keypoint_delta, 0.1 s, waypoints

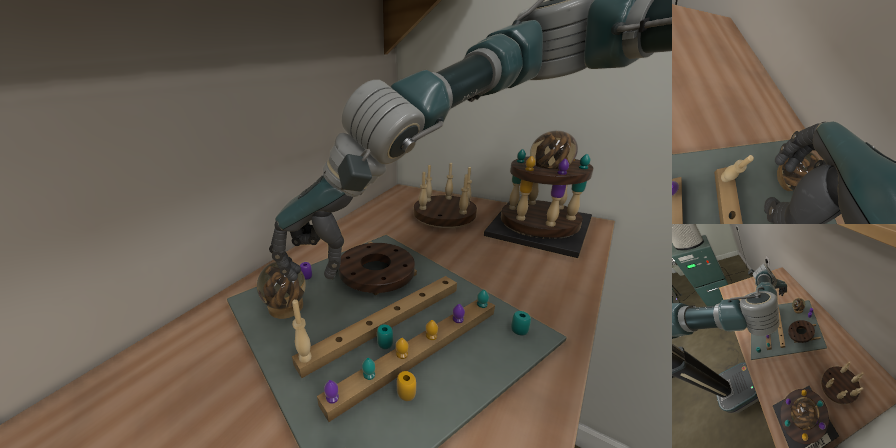R -59 260 386, 0 100 0, -98 0 20, 37, tips 15 21 124, 24 73 125, 6 73 125, -10 40 66, -21 39 60. Base. Camera 421, -4 44 90, 100 9 0

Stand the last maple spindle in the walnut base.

R477502463497500505505500493t500500500i500500500m500499500r500500499l500500500 B500500500
